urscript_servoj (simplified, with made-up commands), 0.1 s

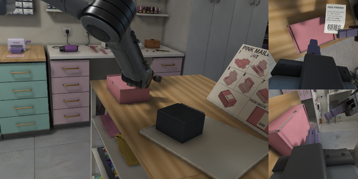R joints 68 30 -116 80 19 31 -21, 512 46 997, 8 98 -19, 3 19 98, 0. L joints 92 52 -106 108 -49 -3 122, 519 180 1041, 25 -36 -90, -39 -89 24, 0. Torso joints 531. Base. Camera 202 -924 1276, 31 89 -33, 95 -31 6
right: servoj([1.1921, 0.5181, -2.0307, 1.3935, 0.3303, 0.5406, -0.3663])
right: rq_move(254)
left: servoj([1.6011, 0.9083, -1.8544, 1.8818, -0.8636, -0.0564, 2.1377])
left: rq_move(255)
set_torso([0.531])
set_base([0.000, 0.000, 0.0000])

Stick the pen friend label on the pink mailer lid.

right: servoj([1.1993, 0.3882, -2.0535, 1.2322, 0.2905, 0.8086, -0.3881])
right: rq_move(248)
left: servoj([1.6014, 0.9091, -1.8544, 1.8818, -0.8635, -0.0557, 2.1369])
set_base([0.000, 0.000, 0.0001])
